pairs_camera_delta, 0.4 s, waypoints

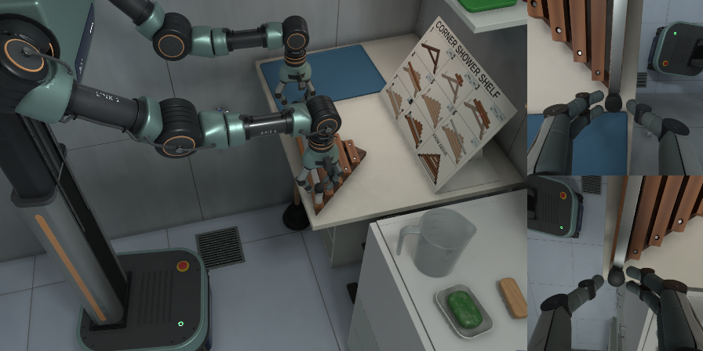R 140 24 1297, 5 65 75, 93 -30 20, 31, tips 0 -25 145, 12 23 146, -12 23 147. L 92 -215 1509, 4 66 75, -99 15 -8, 31, tips 0 24 145, 12 -24 147, -12 -24 147. Base. Camera 1098, -5 -65 -75

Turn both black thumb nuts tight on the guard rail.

R: position x=+2 y=+1 z=+0 rotation rx=-2.4 ry=-33.4 rz=-38.3 grip=-1 thumb thumb_x=+0 thumb_y=+1 thumb_z=+0 index index_x=+0 index_y=+0 index_z=+0 middle middle_x=+0 middle_y=+0 middle_z=+0 | L: position x=+1 y=+2 z=-1 rotation rx=-2.4 ry=-33.5 rz=-38.5 grip=+1 thumb thumb_x=+0 thumb_y=+0 thumb_z=+0 index index_x=+0 index_y=-1 index_z=+0 middle middle_x=+0 middle_y=+0 middle_z=+0
